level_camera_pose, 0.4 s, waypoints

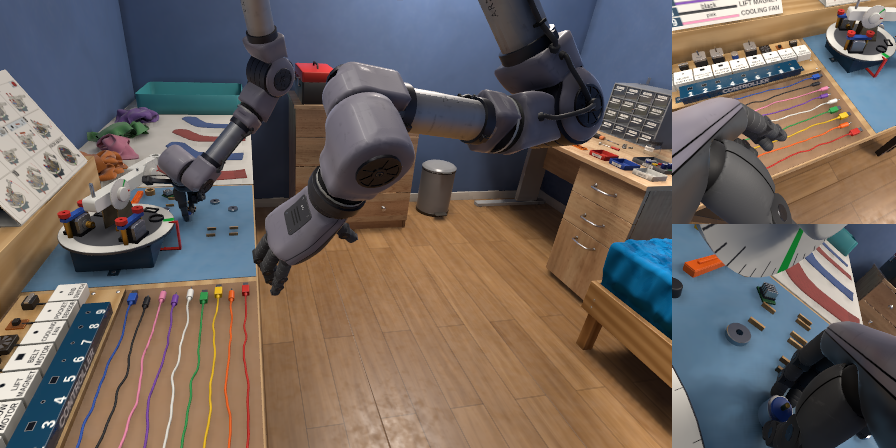R -403 547 1072, 0 100 4, -18 -4 98, 20, tips 15 27 124, 22 63 125, 5 62 125, -11 40 62, -27 38 56. L -21 300 498, 22 81 55, 94 -32 9, 96, tips 15 12 123, 26 -105 124, 5 -106 125, -16 -106 122, -40 -102 103. Base. Camera 568, 2 46 89, 100 -5 0
R399637518500600504482496598020t500500500i500500500m500500500r500500500l500500500 L495575374522581555594468509096t500500500i500500500m500500500r500500500l500500500 B500500500

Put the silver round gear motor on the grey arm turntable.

R399632518500600504482496598005t503522493i499488496m500489496r500501496l500500497
